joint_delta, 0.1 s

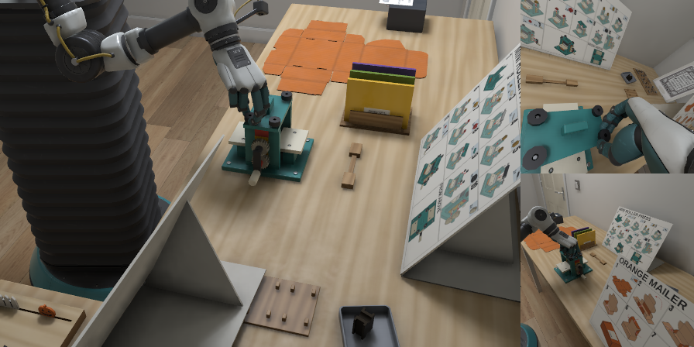R joints 17 14 98 -15 -92 50, 483 -389 135, 0 1 -100, 57 -82 -1, 15, tips 16 31 124, 24 60 124, 7 62 125, -10 41 57, -21 40 52. Torso joints 428. Base. Camera 522 -1341 720, -2 79 -61, 100 1 -1

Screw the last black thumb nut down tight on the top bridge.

R577446379358402713485t499514496i499495499m499491496r499501499l500501499 B500500500
